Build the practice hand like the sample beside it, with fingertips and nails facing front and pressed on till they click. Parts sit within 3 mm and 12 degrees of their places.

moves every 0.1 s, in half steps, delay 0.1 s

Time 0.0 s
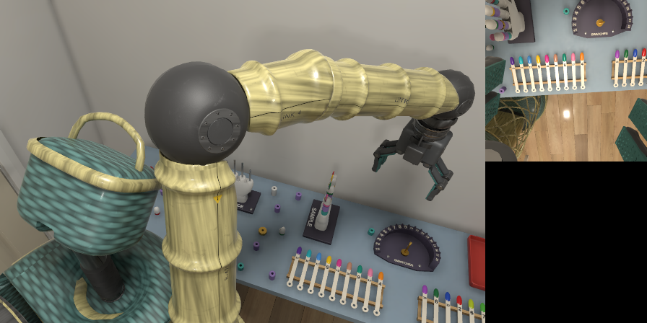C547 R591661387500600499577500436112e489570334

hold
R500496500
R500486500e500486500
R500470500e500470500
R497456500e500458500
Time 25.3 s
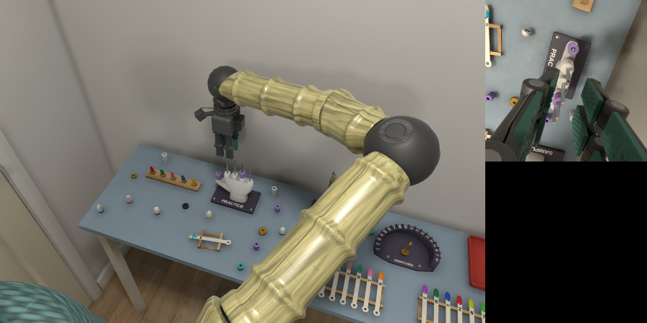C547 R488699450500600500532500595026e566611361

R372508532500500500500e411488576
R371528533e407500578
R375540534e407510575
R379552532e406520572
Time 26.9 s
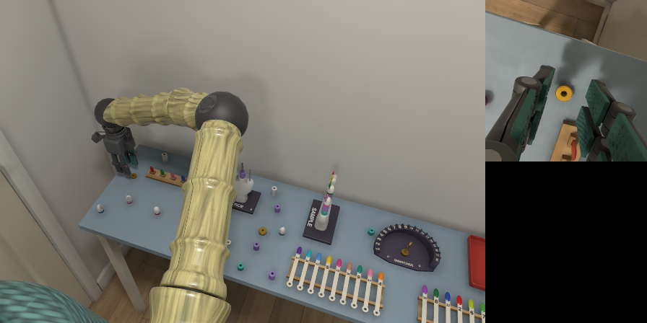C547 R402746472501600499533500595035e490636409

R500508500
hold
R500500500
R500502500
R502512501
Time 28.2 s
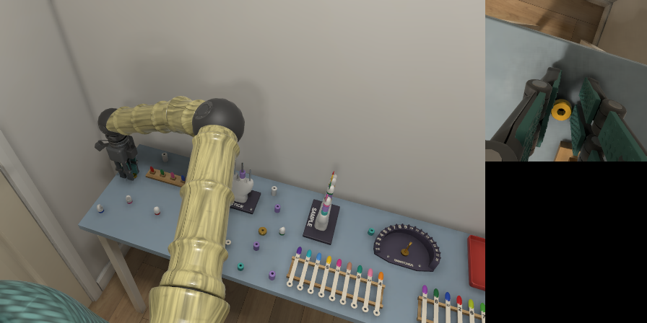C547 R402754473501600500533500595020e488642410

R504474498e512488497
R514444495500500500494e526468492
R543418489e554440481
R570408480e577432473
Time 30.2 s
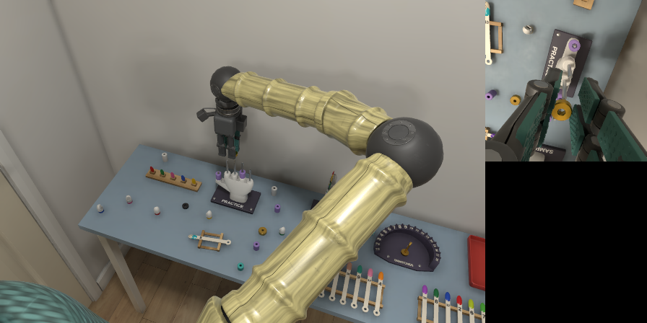C547 R494701448500600500533500595020e568612359

R510520497
hold
hold
hold
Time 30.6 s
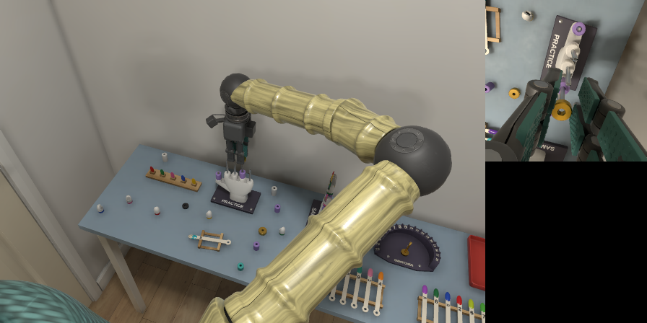C547 R498705447501600500533500595020e570613357

R500506500
R500516500
R498532499
R498542499e502520511
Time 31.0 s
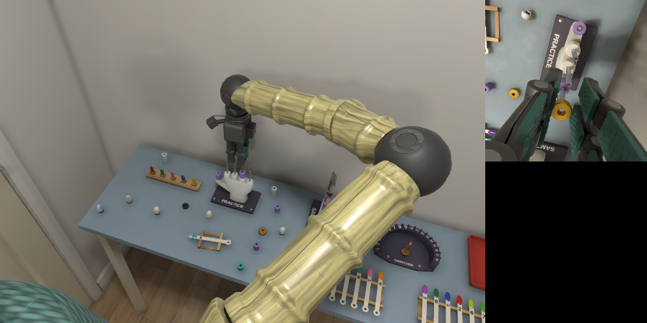C547 R499706447501600500533500595020e570614357

R500542500
R500536500
R498528499
R498520499
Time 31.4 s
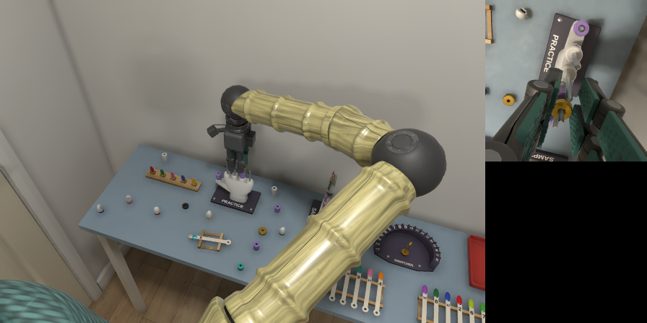C547 R498715447501600500533500595020e570617360

hold
hold
hold
hold
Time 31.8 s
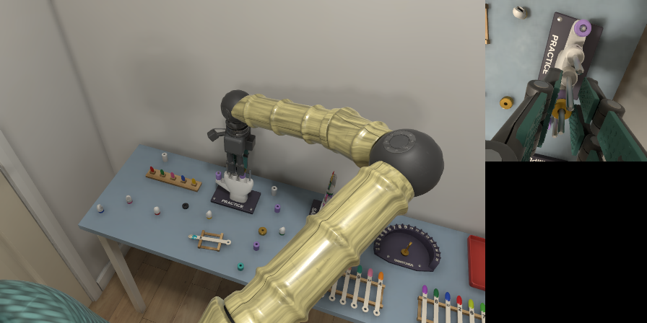C547 R498717447501600500533500595020e570618360

R499500502500500500510
R500500500500500500509
hold
R498498499
R497494500
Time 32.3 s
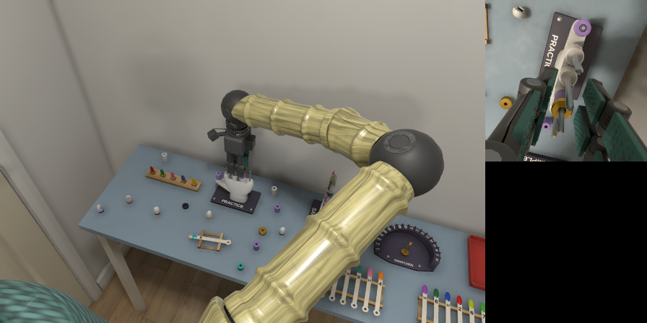C547 R499717447501600500533500595029e570618360

R497472500
R493446502e500482490
R478426513e488474499
R457424525e470470517
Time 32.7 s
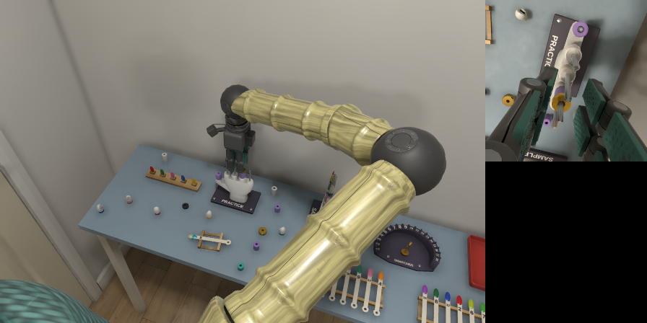C547 R498711448501600500533500595029e570616359

R427438545e442468544
R403466560500500500503e421476569
R391492569e409490582
R391510569e405500581
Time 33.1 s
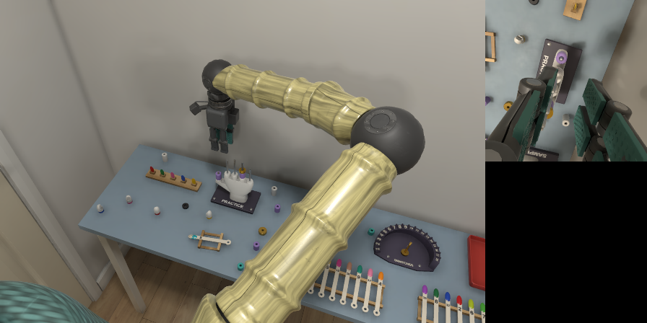C547 R484699456500600500533500595032e558610368

R393526567e403514580
R394536566e403524577
R398548564e405532571
R401554563e404540568
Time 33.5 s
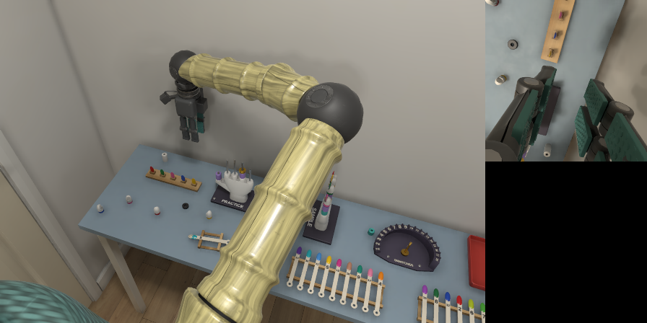C547 R461703471501600499533501595032e538612385

R405564561e405548564
R410574558e407556558
R416586552e409564552
R428592546e419570545
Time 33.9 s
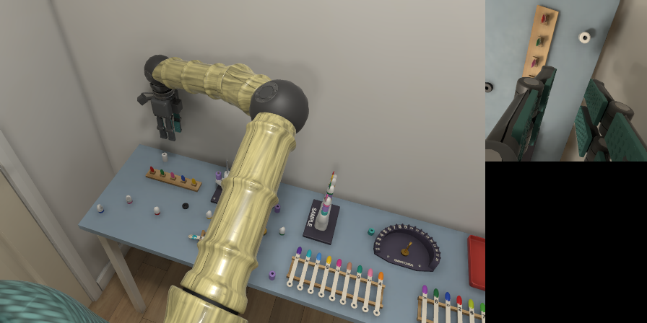C547 R441716484501600499533501595032e517622399

R444592535e435566534
R462586524e452556524
R483566512e475540514
R495544506e488528509
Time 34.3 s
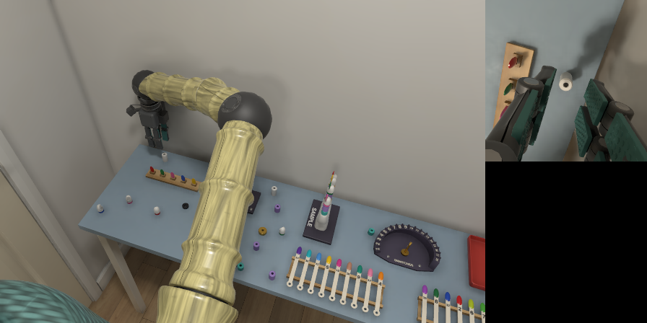C547 R428735492501600499532501595032e502636407

R502522501
hold
hold
hold
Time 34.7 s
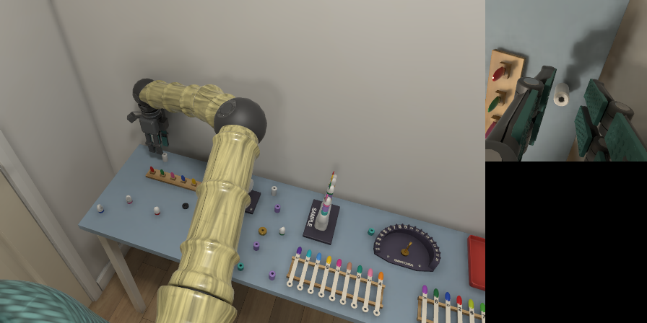C547 R427741492501600500533500595032e500639408

R500514500
R500528497
R500536497
R500532500
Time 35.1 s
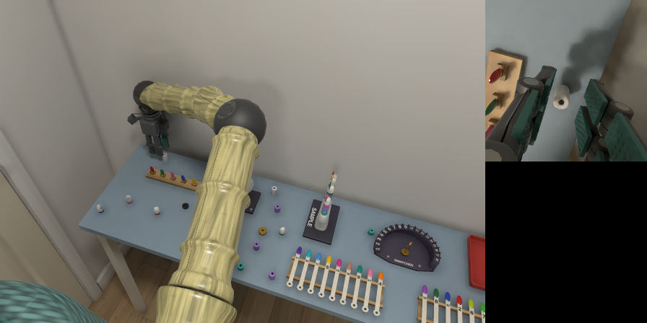C547 R427744492501600500532500595032e500641408

R500524500
R500514500501500498482
R500506500
R500502500500500500500
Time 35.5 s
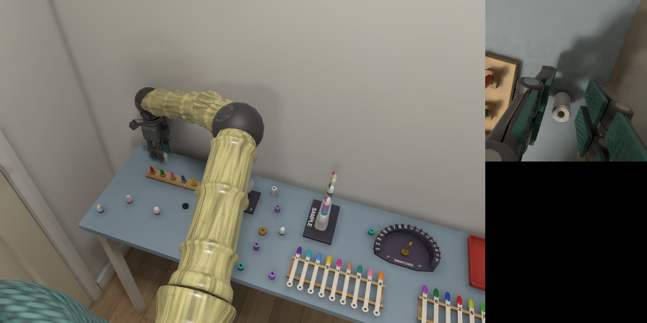C547 R427749492501600500532500595030e499643409

hold
hold
R500502500500500500494
hold
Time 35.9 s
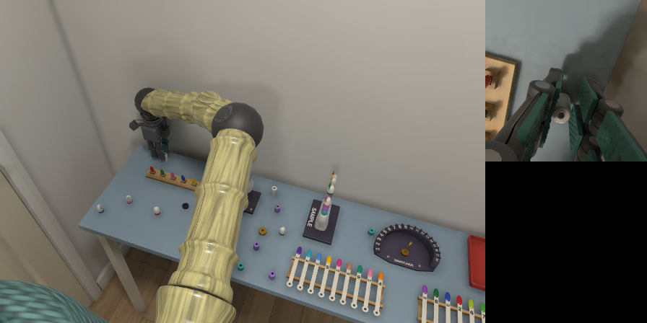C547 R427749492501600500532500595018e499643409

hold
hold
R502474497e514490495
R509444492e526468489
R530414480e548442479
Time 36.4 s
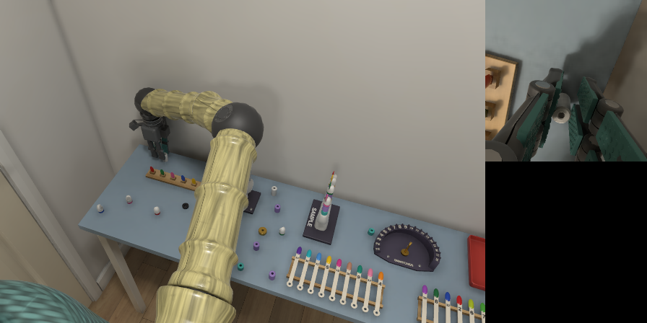C547 R428748492501600500532500595018e500643408

R548402466e564428471
R568402456e581426461
R578406448e587428453
R583414445e592438446
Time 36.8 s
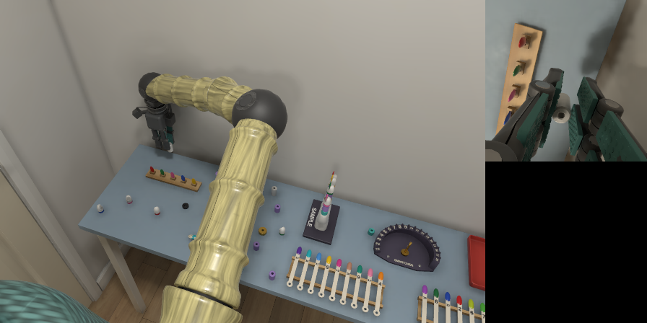C547 R437729486501600501533499595018e513628402

R587418443e591442441
R590424440e592450436
R591428438e591456431
R594432438e589462427
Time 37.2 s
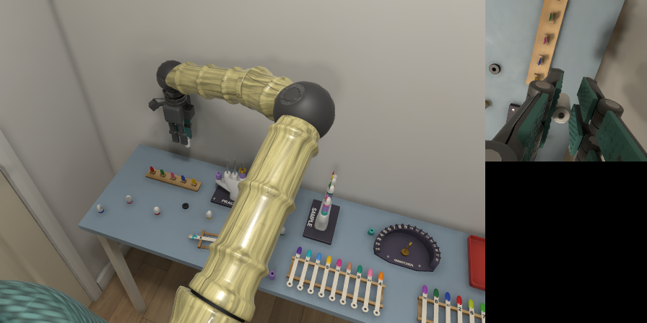C547 R456711474501600501533499595018e533615389

R597436437e589470424
R599444434e590476420
R599458434e584484418
R589478441e574496428
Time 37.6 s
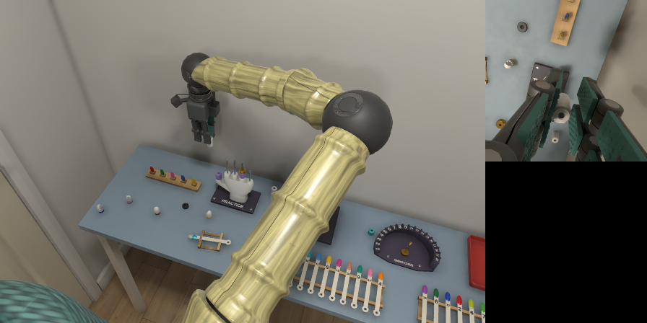C547 R476698460501600501533499595018e553609373

R573498452e560508443
R547516470
R524526485
R506520495
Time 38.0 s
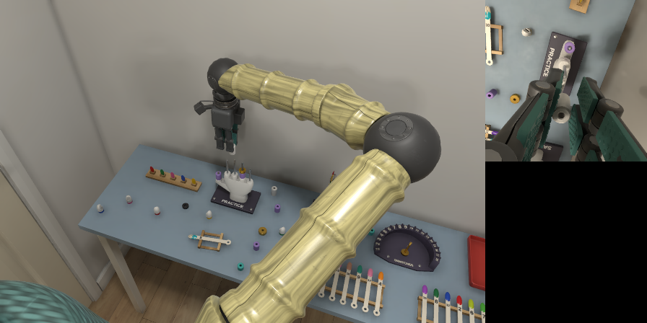C547 R491696450500600501533499595018e566609360

hold
hold
hold
R499506502
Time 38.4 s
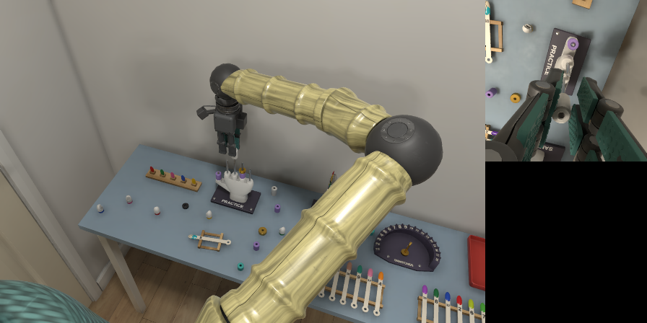C547 R492699449501600500533500595018e566610360

R499518502
R498536499
R498548499e502522511
R500550500
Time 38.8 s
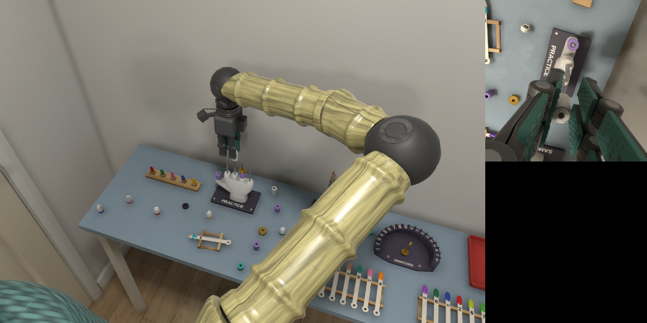C547 R492703449501600500533500595018e566611361

R500548500
R500542500
R498536499
R498528499
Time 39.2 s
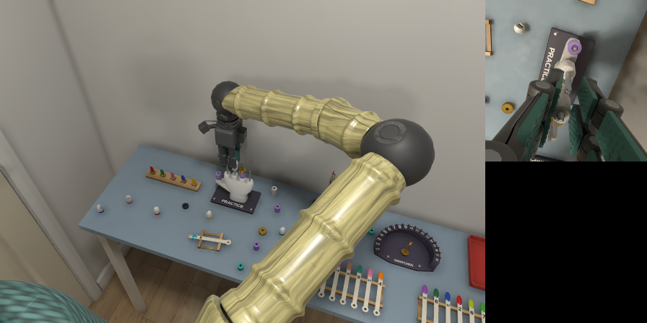C547 R492713449501600500532500595018e566615363

R500522500
R500512500e502512504
hold
hold
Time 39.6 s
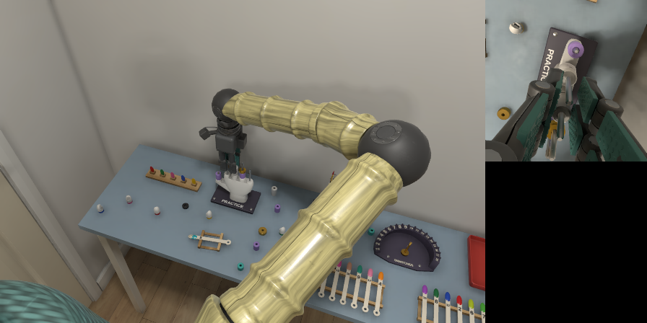C547 R492718449501600500533500595018e566617365

R498500499500500500510
R498500499500500500508
hold
R500498500
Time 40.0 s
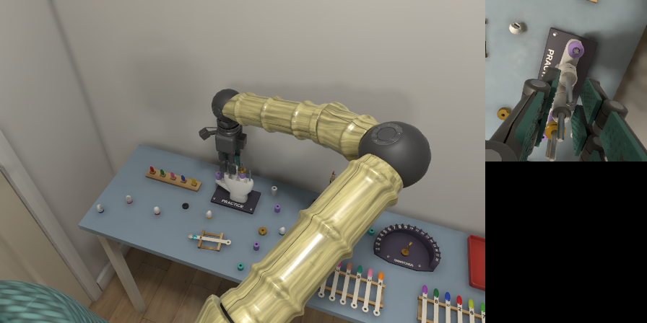C547 R492718449501600500533500595026e566618365

R499494502
R499470502
R498442496500502500500
R502424481500514500500e511468468
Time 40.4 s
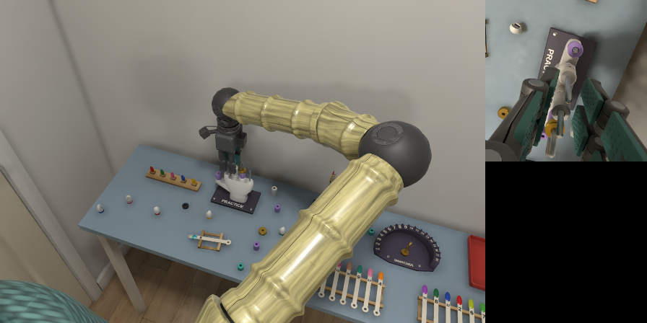C547 R492716449501600500533500595026e566616364

R504424461500528500500e519468457
R510450433500548500500e532472444
R515482409500566500506e539480434
R519518397500574500500e542492434
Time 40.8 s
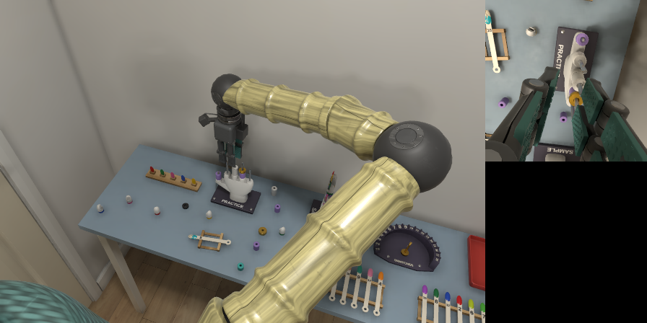C547 R494702441501600501551499586026e570610355

R519538394497576500500e542502437
R518554396497576500500e541512445
R517564400497574500500e540520450
R516574402499572502500e536526455
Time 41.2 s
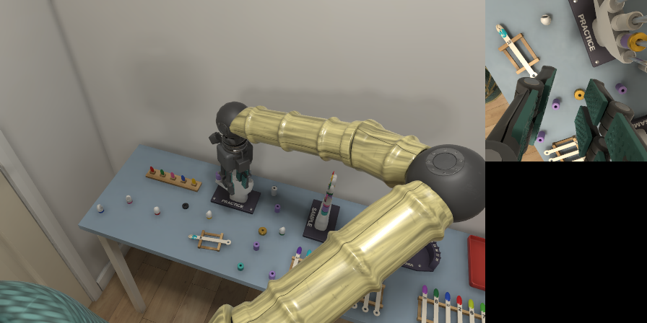C547 R498708420501600501589499546032e579610341

R515578406500568500500e533532459
R514584411498566499500e531538468
R512590417497562500500e528544476
R510590433499550502500e520542487
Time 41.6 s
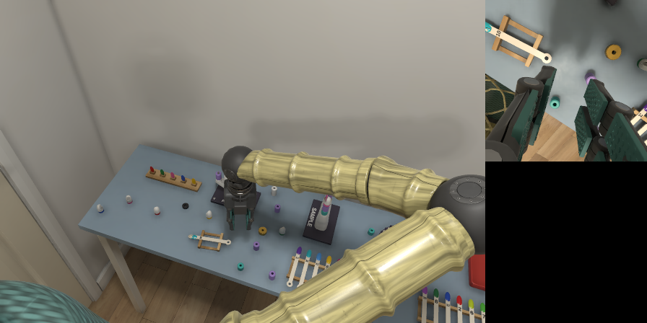C547 R501725399501600501600499497032e587617333

R508584449500536500500e514540498
R504562471500522500500e504530508
R501542486500510500500e499518512
R500520497e498508509
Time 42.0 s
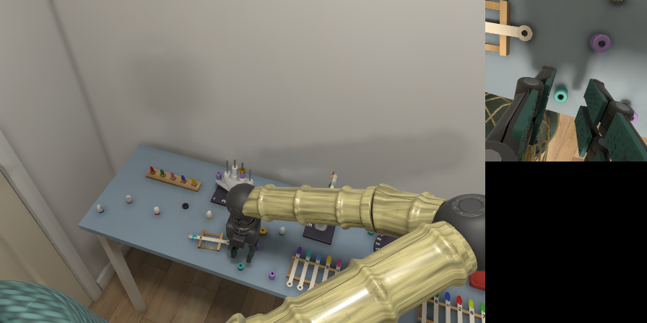C547 R503742388500600500595500469032e590625331

R498506499e500504503
R500500500500500500500
hold
hold
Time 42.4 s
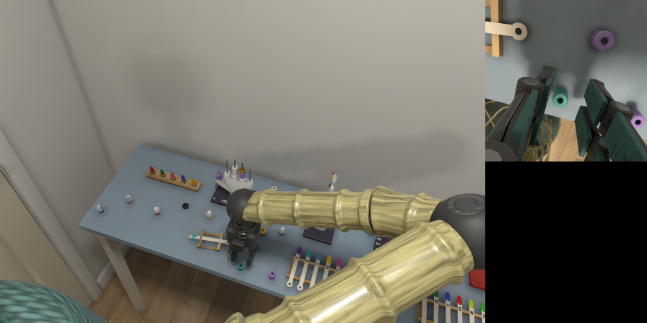C547 R503745388500600500595500468032e590626332

R496510499
R494524498
R496532499
R499530502
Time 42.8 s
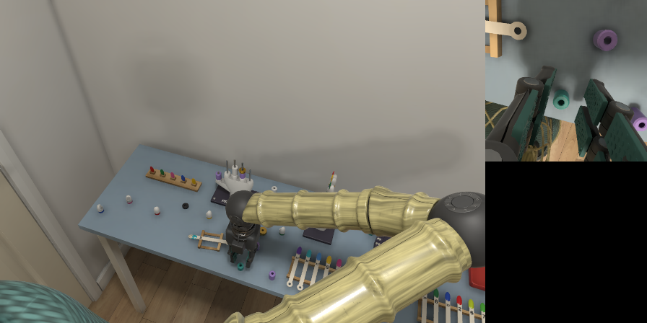C547 R503748387501600500595500468032e589626334

R500522500
R498514499500500500482
R498506499
R500502500
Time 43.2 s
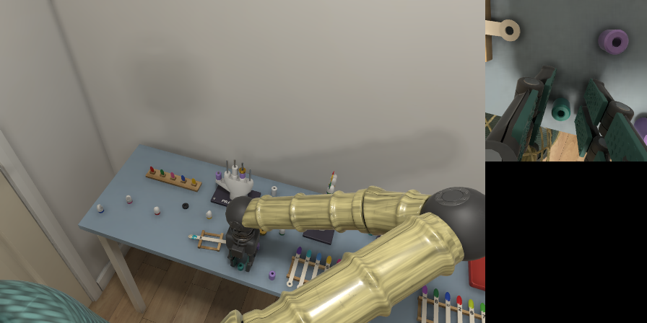C547 R502753388501600500595500468031e588628337

hold
hold
R499500502500500500494
hold
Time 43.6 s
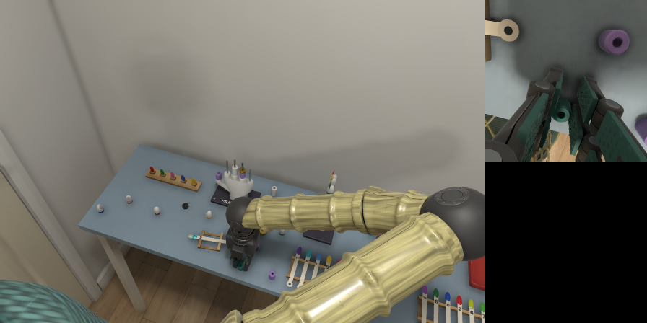C547 R503753388500600500595500468018e588628337

R498500499
hold
hold
hold
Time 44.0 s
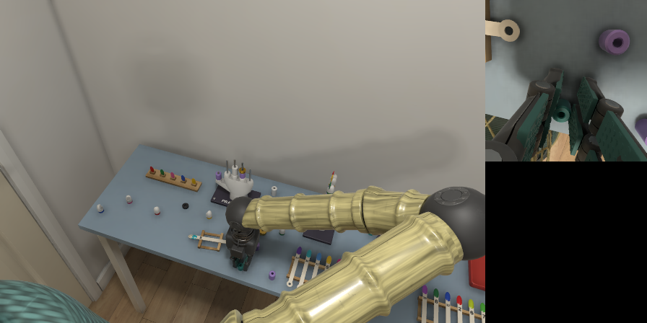C547 R502753387500600500595500468018e588628338

R500474503500502500500e508496483
R501444508500508500500e509486472
R504420528500524500500e503472472
R506408549500542500500e497466480
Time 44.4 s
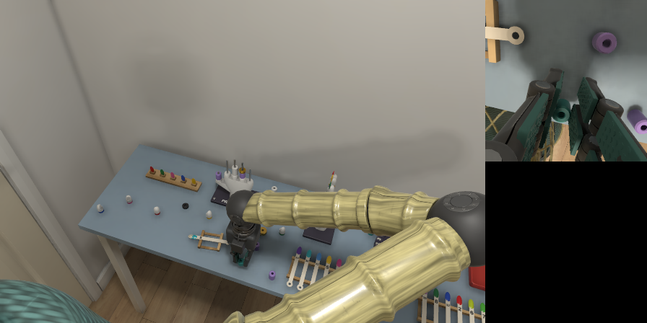C547 R503746389500600500593500463018e589627334

R509408569498556499500e489460494
R512416578498564499500e480456510
R514426585500568500500e477460518
R513430590500572500500e475462524
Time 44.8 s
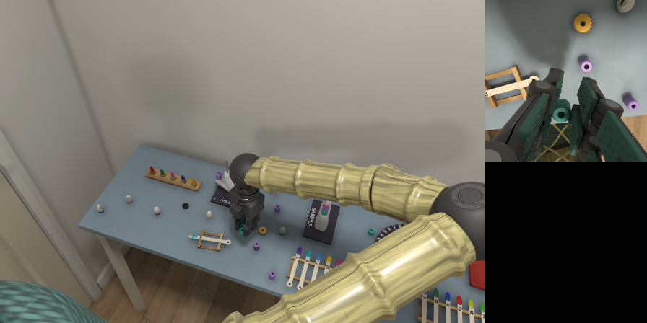C547 R505727404501600500570499428018e587619332

R515438591500574500500e470464530
R514442592501574498500e468464533
R514448592501576498500e461464539
R513456590501576498500e461468539
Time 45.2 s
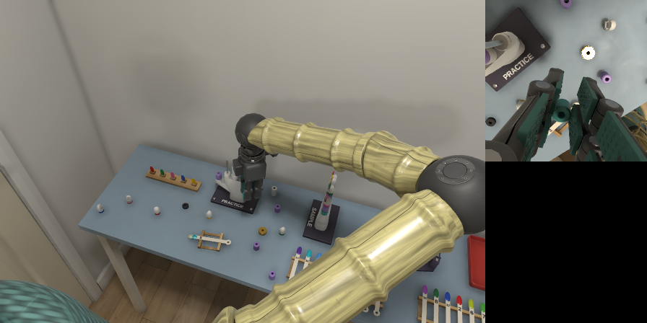C547 R509714423501600499521499402018e581611338

R511466583503568500500e464476538
R510480570503556500500e469482535
R509498549503540500500
R504512528500524500500
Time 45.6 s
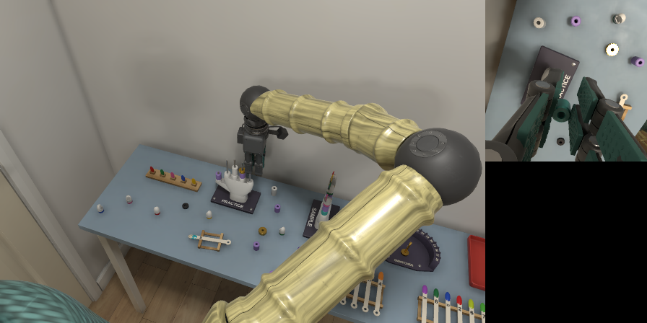C547 R511708440501600500474500403018e573605347

R502510511500510500500
hold
hold
hold
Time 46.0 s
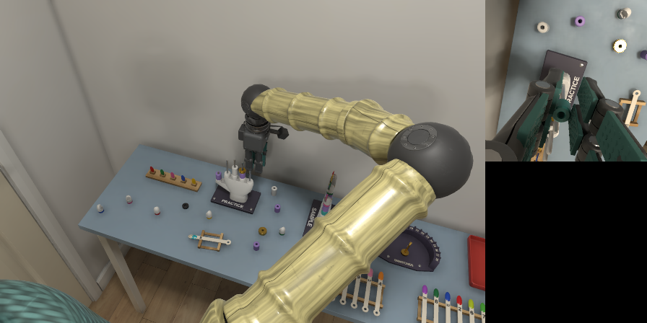C547 R512709442501600500467500405018e571605350

R497508500
R497516500
R500528500
R500538500e502518511
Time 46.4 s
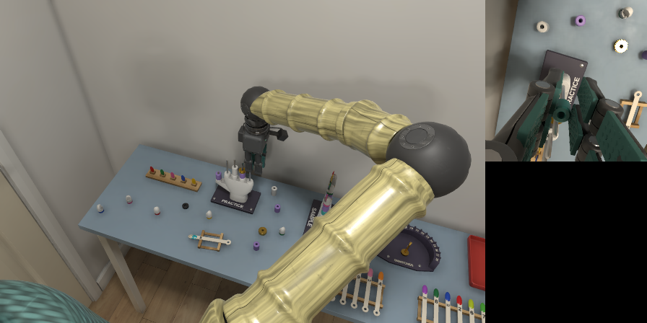C547 R511712443501600500468500405018e571605350

R498540499e502520511
R498536499e500516510
R498530499e500512510
R498528499
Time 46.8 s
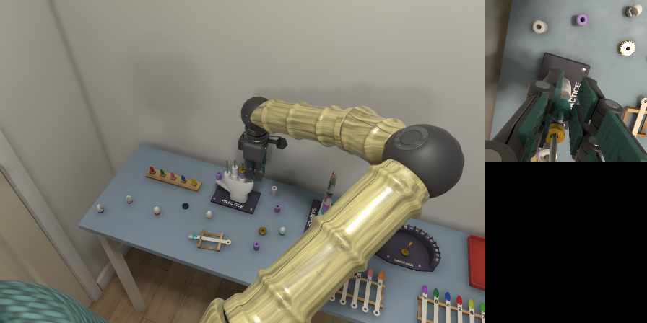C547 R512720442501600499468500405018e571608353

R498524499
R500516500
R500508500
hold
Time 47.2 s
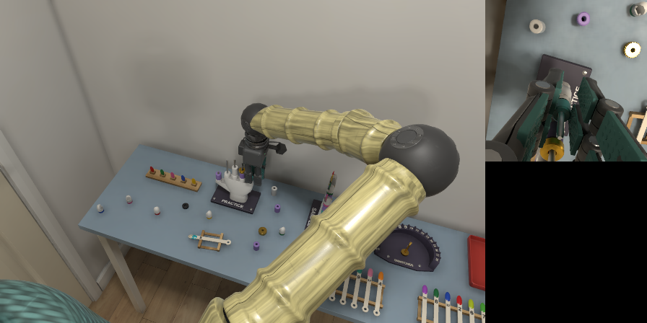C547 R512725442501600500468500405018e571610355

hold
hold
R498498499500502500510
R498498499500502500508
hold
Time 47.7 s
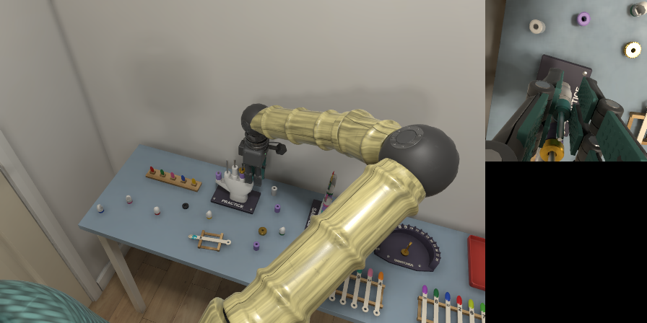C547 R512725442501600500467500406022e571610355

hold
R500484500
R500458500e505488484
R508442496e510484473
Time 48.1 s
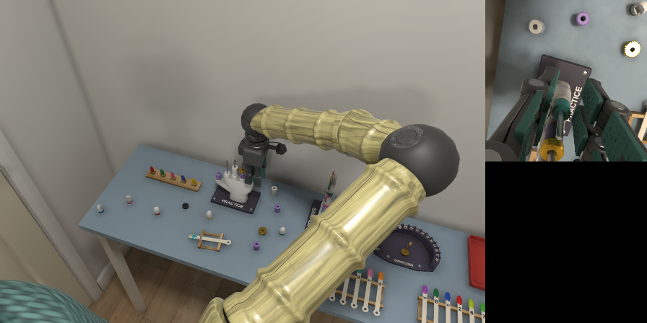C547 R512724442501600500467500406026e571610354

R520444490e518488466
R540472483500500500506
R562514477
R575556473e539536464
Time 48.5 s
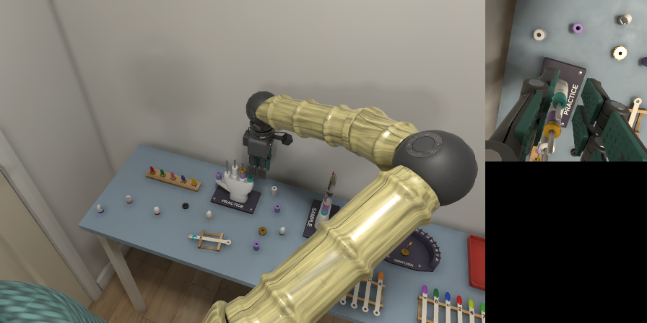C547 R516713440501600500467500406029e575608347

R573588472e538550476
R560600477e528550489
R539596484e515542504
R522578491e506534512
